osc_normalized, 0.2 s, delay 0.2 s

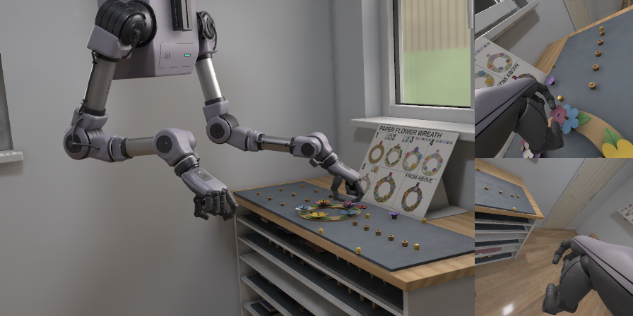R 305 -290 149, 0 0 -100, 99 -15 0, 22, tips 15 21 109, 23 73 110, 5 43 74, -11 40 66, -27 37 59. L 511 288 55, 0 1 -100, -100 -3 0, 11, tips 15 -27 108, 22 -64 109, 5 -43 68, -11 -41 61, -27 -38 55. Base. Camera 904 -1498 519, -40 90 -16, 92 39 -7

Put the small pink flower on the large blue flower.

[0.000, 0.000, 0.000, 0.000, 0.000, 0.000, 0.54, 0.000, 0.000, 0.000, 0.000, 0.000, 0.000, 0.000, 0.000, 0.000, 0.000, 0.000, 0.000, 0.000, 0.000, 0.000, 0.002, -0.004, -0.026, 0.000, 0.000, 0.000, 0.83, 0.000, 0.000, 0.000, 0.000, 0.000, 0.000, 0.000, 0.000, 0.000, 0.000, 0.000, 0.000, 0.000, 0.000, 0.000, 0.000, 0.000, 0.000]
